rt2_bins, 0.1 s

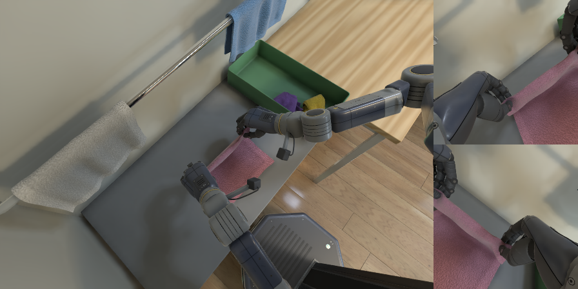R 486 -124 90, 26 15 -95, 94 17 29, 2, tips 17 42 122, 21 60 126, 4 58 125, -12 54 122, -28 55 110. L 493 68 91, 26 -15 -95, -94 17 -28, 2, tips 17 -43 121, 21 -60 125, 4 -59 125, -12 -54 122, -27 -56 109. Camera 315 171 775, 28 -28 -92, -74 -67 -3

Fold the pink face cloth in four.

0 119 128 125 129 123 128 255 128 128 128 128 128 128 128 128 128 128 128 128 128 128 128 119 129 125 127 122 128 255 128 128 128 128 128 128 128 128 128 128 128 128 128 128 128
